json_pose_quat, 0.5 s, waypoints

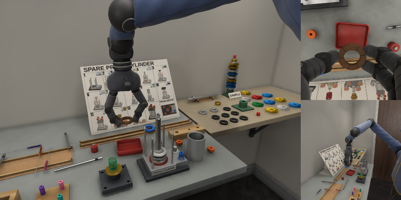R 667 148 921, 0 0 -100, 18 98 -1, 40, tips 0 -32 176, 15 31 178, -15 30 178. Base. Camera 56 308 1234, 86 -36 -36, -39 -92 -2
{"arm": {"position": [0.667, 0.148, 0.921], "rotation": [0.001, -0.092, -0.996, 0.003], "gripper": 0.040, "thumb": [0.000, -0.032, 0.176], "index": [0.015, 0.031, 0.178], "middle": [-0.015, 0.030, 0.178]}, "base": [0.000, 0.000, 0.000]}

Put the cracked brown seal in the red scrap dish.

{"arm": {"position": [0.652, 0.152, 0.853], "rotation": [0.001, -0.085, -0.996, 0.002], "gripper": 0.026, "thumb": [0.000, -0.019, 0.173], "index": [0.015, 0.021, 0.176], "middle": [-0.015, 0.022, 0.176]}}
